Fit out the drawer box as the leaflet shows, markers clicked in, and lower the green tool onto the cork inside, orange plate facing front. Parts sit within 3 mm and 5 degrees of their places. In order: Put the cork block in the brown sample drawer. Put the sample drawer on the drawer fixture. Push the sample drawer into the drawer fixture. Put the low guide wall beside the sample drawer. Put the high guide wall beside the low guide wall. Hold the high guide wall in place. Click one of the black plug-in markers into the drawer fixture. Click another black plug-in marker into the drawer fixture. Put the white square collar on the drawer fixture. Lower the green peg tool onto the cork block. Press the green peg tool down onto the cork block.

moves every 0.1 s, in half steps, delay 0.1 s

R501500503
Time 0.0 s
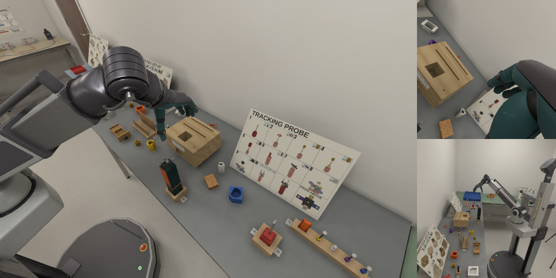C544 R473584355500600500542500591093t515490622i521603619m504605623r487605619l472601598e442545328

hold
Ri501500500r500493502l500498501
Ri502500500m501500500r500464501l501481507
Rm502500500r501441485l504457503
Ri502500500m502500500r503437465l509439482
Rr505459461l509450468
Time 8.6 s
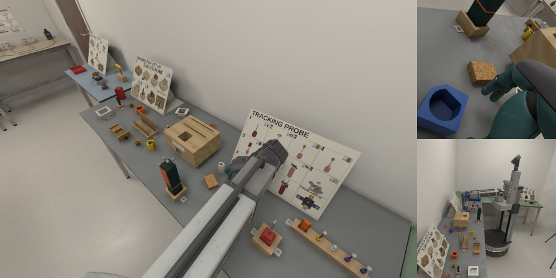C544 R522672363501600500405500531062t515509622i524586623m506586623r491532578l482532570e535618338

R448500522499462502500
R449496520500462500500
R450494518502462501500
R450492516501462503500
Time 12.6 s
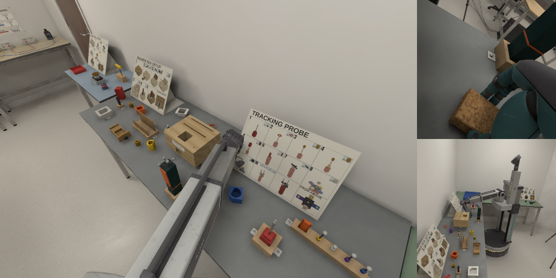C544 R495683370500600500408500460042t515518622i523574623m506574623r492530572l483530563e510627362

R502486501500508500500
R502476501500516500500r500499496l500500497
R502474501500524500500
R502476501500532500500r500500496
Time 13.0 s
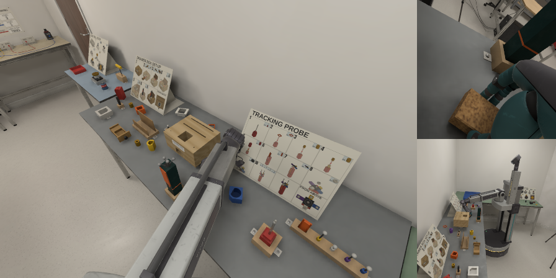C544 R495680370500600500406500465042t515518622i523574623m506574623r492529568l484530559e511625361

R502478501501536503500
R502478501501538503500
R501476503500538500500r500500497l501501500
R500474504500538500500
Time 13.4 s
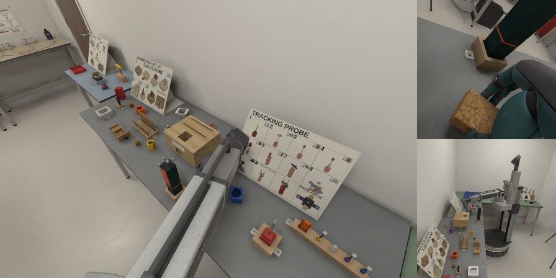C544 R495675370500600500400500490042t515518622i523574623m506574623r492529566l483530557e513621354

R501474506500538500500
R501474506500538500500
R503474507500538500500
R502474508500538500500
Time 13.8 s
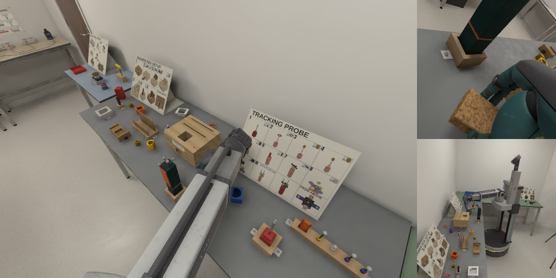C544 R495669371500600499402500519042t515518622i523574623m506574623r492529565l483531556e513616348

R502472508502538501500
R501472510502538501500
R501472510500538500500
R500472512500538500500
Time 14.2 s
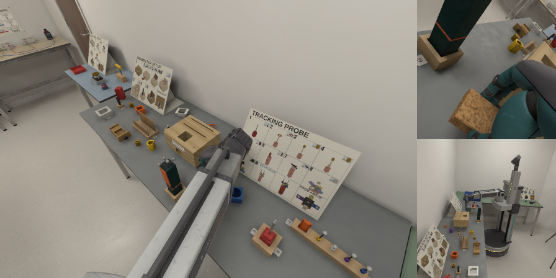C544 R495663373500600500411500546042t515518622i523574623m506574623r492529565l483531556e511611342

R500472512500538500500
R500472512500538500500
R500470514500538500500t502528491
R501468517500540500500
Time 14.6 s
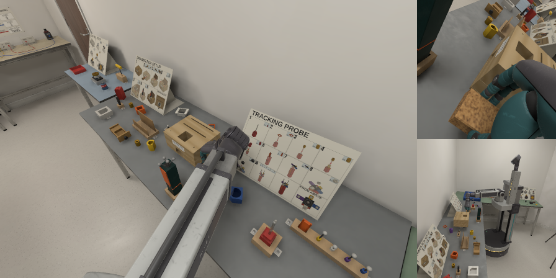C544 R494657376500600499428500569042t515518622i523574623m506574623r492529565l483531556e507606337

R501468517500540500500
R499466516501538498500t502527492
R500466519501538498500
R499464521500538500500
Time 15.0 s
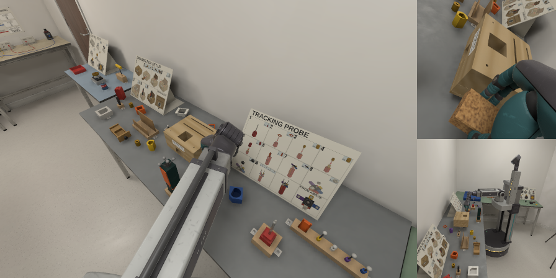C544 R494650379500600499451501587041t514518622i523574623m506574623r492529565l483531556e502600334

R498466522500538500500
R497464524502538501500
R495464527502538501500
R493466529500536500500
